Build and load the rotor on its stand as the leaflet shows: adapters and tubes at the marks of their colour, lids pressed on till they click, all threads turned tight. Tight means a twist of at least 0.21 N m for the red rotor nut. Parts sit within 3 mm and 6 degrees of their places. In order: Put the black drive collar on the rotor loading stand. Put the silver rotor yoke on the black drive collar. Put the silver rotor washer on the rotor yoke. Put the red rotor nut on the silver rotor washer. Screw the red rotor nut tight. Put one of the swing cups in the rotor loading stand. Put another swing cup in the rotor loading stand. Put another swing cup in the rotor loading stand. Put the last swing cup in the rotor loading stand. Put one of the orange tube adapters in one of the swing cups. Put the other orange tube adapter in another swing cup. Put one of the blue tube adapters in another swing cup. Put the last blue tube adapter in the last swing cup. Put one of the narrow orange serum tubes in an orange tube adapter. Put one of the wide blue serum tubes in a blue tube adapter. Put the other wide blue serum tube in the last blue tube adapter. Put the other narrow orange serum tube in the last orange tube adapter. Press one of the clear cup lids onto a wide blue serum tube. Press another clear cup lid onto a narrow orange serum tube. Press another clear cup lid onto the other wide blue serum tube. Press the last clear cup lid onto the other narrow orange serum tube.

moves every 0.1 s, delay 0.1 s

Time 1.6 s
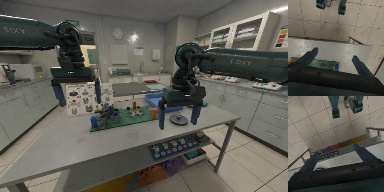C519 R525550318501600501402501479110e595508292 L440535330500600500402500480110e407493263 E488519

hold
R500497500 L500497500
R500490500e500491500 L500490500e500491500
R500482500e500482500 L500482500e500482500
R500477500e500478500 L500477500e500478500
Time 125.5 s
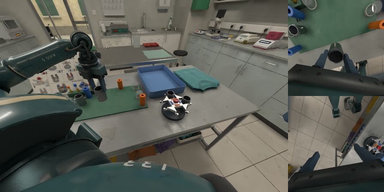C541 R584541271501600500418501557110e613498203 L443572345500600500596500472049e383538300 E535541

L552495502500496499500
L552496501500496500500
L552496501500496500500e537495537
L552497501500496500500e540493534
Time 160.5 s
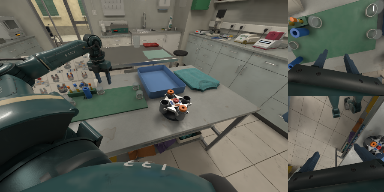C541 R584541271501600500418501557110e613498203 L435579371501600499598499480053e391538312 E535541

L449505517501497500500
L450506517500498501500
L450508517500498501500
L452511516501497500500
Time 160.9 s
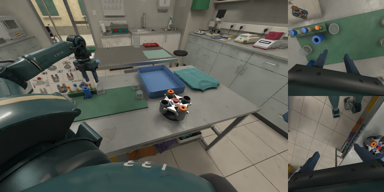C541 R584541271501600500418501557110e613498203 L412581379501600500599499484053e388538308 E535541

L456514515
L471518510500499501500
L486519505500499501500
L496513502
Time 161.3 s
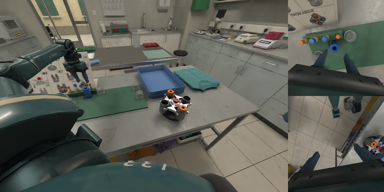C541 R584541271501600500418501557110e613498203 L395587384501600500599499487053e389538310 E535541

hold
hold
hold
hold
L501506499
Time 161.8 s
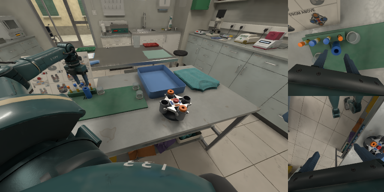C541 R584541271501600500418501557110e613498203 L393590385500600500599500487053e389538310 E535541

L502512497
L501516497
L500517499
L500515500
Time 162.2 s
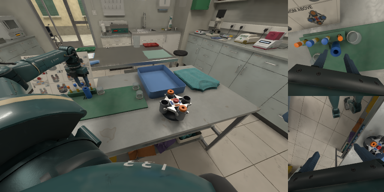C541 R584541271501600500418501557110e613498203 L394594384500600500599500488053e389538309 E535541

L500512500
L500508500
L501504500
hold
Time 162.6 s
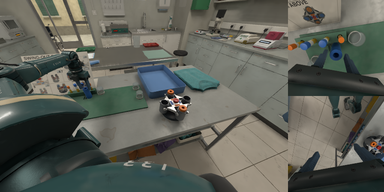C541 R584541271501600500418501557110e613498203 L394600384500600500599500488053e389539309 E535541

hold
L499500500501500500460
L499500500501500500460
L500501500500500500460
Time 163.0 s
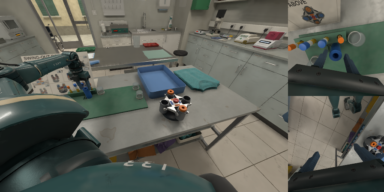C541 R584541271501600500418501557110e613498203 L394600384500600501599500488052e389539309 E535541

L501501500499500500460
L501501500500500500490
L500501500500500500490
L500501500500500500490
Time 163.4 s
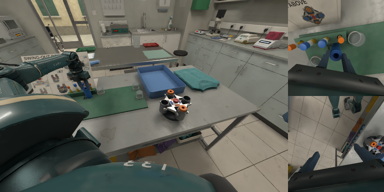C541 R584541271501600500418501557110e613498203 L394600384500600501599500488037e389539309 E535541

hold
hold
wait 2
L500490500
L502478500
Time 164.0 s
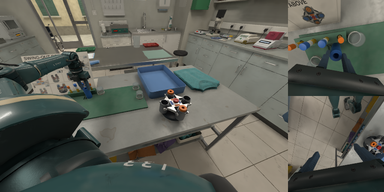C541 R584541271501600500418501557110e613498203 L394600384500600501599500488037e389539309 E535541

L511465499
L521459497
L532460495
L541467493
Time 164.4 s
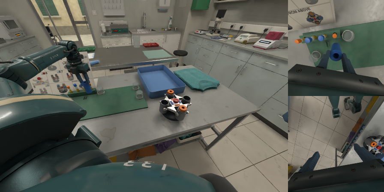C541 R584541271501600500418501557110e613498203 L400585383500600501599500488037e388538308 E535541

L547473492
L550477492
L551480492
L551483492
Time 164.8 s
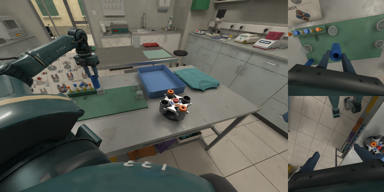C541 R584541271501600500418501557110e613498203 L418574380500600501599500487037e391537312 E535541

L553486491
L553488491
L553489491e521495519
L554490491e523494520
